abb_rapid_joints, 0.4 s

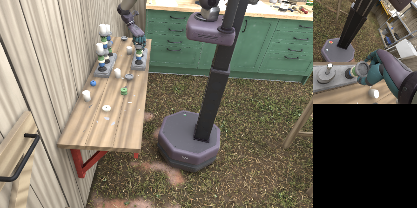R joints -21 67 -30 83 -141 -79 -6, 458 34 973, 0 1 -100, -95 32 0, 38, tips 15 10 124, 15 83 126, 7 43 74, -10 40 66, -22 40 59. Torso joints 889. Base. Camera 32 1362 1625, 16 -75 -64, -97 -25 6
MoveAbsJ [-21.0,67.0,-30.1,83.2,-141.2,-78.8,-6.2], vmax, fine, tool0;
g_MoveTo 37.6;
Set_thumb [15.1,10.5,124.3];
Set_index [14.7,82.7,125.6];
Set_middle [6.6,43.4,73.7];
Set_ring [-9.8,40.2,66.0];
Set_little [-21.6,39.5,59.1];
Set_torso [889.4];
Set_base [0.0,0.0,0.0];

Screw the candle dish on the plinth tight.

MoveAbsJ [-21.1,67.2,-30.1,82.9,-141.3,-79.0,-6.0], vmax, fine, tool0;
g_MoveTo 20.7;
Set_thumb [15.0,18.2,124.3];
Set_index [15.3,73.4,125.1];
Set_middle [6.6,43.3,73.0];
Set_ring [-9.8,40.3,64.5];
Set_little [-21.7,39.6,58.7];
